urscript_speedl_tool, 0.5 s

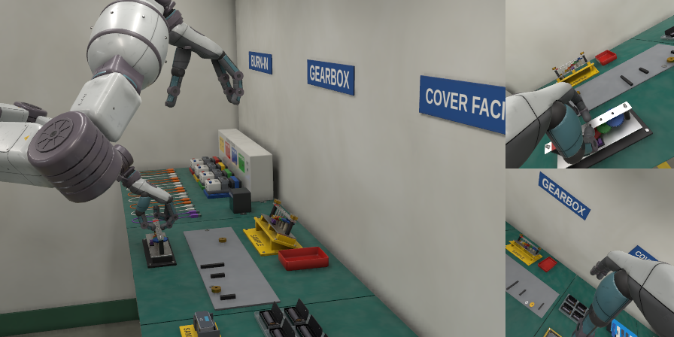R -116 152 1408, 0 100 0, 94 0 34, 119, tips 21 -14 152, 30 130 154, 6 130 155. L -309 615 1890, 3 99 -12, -98 0 -22, 3, tips 24 -40 134, 28 -72 135, 9 -56 79. Base. Camera 691, -1 22 98, 100 2 0

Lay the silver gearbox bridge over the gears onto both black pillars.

speedl(in_tool([0.000, 0.000, 0.000, 0.00, 0.00, 0.00]), a=5) # right
rq_move(0) # right
set_thumb([0.000, 0.000, 0.000]) # right
set_index([0.000, 0.000, 0.000]) # right
set_middle([0.000, 0.000, 0.000]) # right
speedl(in_tool([-0.002, 0.001, 0.008, 0.00, 0.04, 0.01]), a=5) # left
rq_move(254) # left
set_thumb([0.000, 0.000, 0.000]) # left
set_index([0.000, 0.000, 0.000]) # left
set_middle([0.000, 0.000, 0.000]) # left
set_base([0.000, 0.000, 0.000])
